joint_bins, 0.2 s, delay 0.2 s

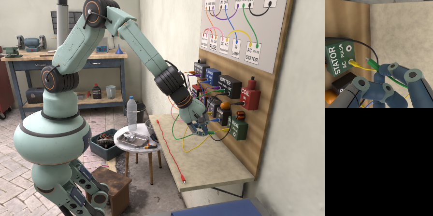R joints 37 33 93 -121 -37 -61, 567 -289 154, 59 13 -80, -77 38 -51, 14, tips 0 28 100, 7 5 145, -7 5 145. Torso joints 280. Base. Camera 329 -1035 547, 9 92 -37, 100 -9 1

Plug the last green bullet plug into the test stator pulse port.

124 145 95 107 106 131 0 128 128 128 128 128 128 128 128 128 128 128 128 128
